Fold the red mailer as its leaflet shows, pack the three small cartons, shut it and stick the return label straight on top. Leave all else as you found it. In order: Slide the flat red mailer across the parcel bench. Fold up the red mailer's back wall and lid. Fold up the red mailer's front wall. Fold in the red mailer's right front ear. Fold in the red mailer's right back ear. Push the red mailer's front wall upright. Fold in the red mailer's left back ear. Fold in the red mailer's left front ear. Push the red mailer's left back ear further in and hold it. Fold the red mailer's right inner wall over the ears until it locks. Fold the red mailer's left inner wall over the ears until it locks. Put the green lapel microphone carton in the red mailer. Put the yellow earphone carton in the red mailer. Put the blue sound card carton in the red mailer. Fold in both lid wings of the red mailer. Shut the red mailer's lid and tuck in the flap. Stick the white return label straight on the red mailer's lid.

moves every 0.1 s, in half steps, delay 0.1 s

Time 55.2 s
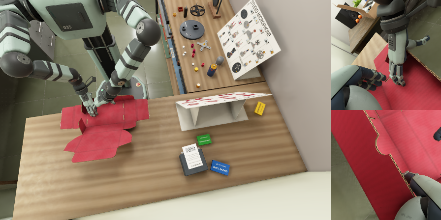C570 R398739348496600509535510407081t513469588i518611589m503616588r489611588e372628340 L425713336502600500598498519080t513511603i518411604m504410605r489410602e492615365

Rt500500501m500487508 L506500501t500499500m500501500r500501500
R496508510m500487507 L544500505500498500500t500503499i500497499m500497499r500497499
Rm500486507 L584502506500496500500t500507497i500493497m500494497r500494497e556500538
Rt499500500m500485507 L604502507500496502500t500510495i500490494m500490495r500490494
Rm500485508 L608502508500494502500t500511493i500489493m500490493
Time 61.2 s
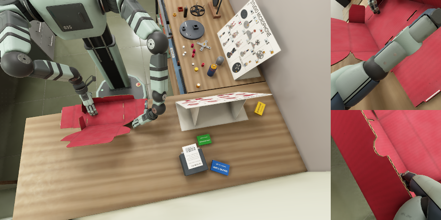C570 R398738349497600508535509407081t513469589i518610589m503609592r489611588e372628340 L480734320509600502596490525080t603498528i517390590m503390591r489389588e500634370

Rm501500502 L454456543501504496500
L436466532503506494500
Rt499501500 L428476520503506492500
Rm501500502 L438486508504504488500
L455492501505504485500
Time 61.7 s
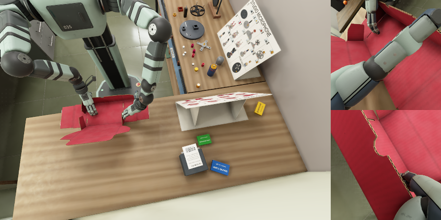C570 R398739349497600508535509407081t513469589i518610589m503610591r489611588e372628340 L466725329515599503597485521080t603498528i518390590m503390591r489389588e502620372

L462494496505504481500
L461494493504504478500
Rt501500500m501500502 L450500485504502474500
Rt501500501 L443508476507502469500
Rm501501502 L446520471508502467500
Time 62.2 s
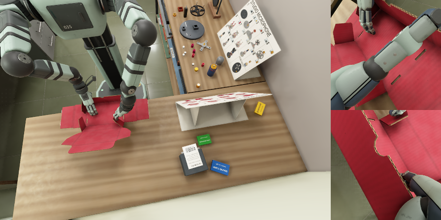C570 R398739349496600508535509407081t513469588i518610589m503610591r489611588e372629340 L455724327535593506592464517080t603498528i518390590m503390591r489390588e488615363

L458522475505502472500
Rt500499500m501501502 L494504497501500496500
L531482519496500522500e577486525
Rt499499500m500496504 L546480526493498529500
Rt498500500m500495504 L545490522494498525500
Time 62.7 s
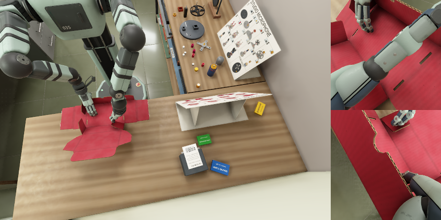C570 R398739349497600509535509407081t513469589i518610589m504615589r489611588e372629340 L453724326539592507590460516080t603498528i518390590m503390591r490390588e479616359

Rt500500499m501493504 L540496517496498522500
Rt502500499m501492505 L538498513496498522500
Rt500500499m501491505 L556504505496496526500
Rm501491506 L571510500495494528500
Ri500500501m501490506 L551510500497496518500
